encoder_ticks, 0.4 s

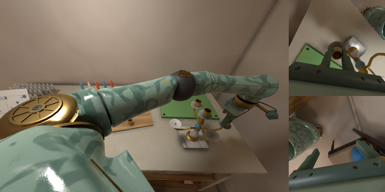R joints -2 8 25 113 139 138 72, 304 -399 771, 0 0 -100, 58 -82 0, 110. L joints 92 -3 -93 36 123 -103 147, 611 40 966, -1 0 -100, -97 24 1, 27. Torso joints 345. Base. Head 50 41. Camera 118 64 1390, 48 58 -66, 77 -64 0
2021,2139,2329,3337,3628,3622,2867,110,3099,2014,986,2453,3442,878,3716,27,345,0,0,2048,2618,2515

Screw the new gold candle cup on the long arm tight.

2021,2140,2328,3337,3628,3623,2867,110,3089,2010,1018,2446,3414,861,3221,18,345,0,0,2048,2618,2515
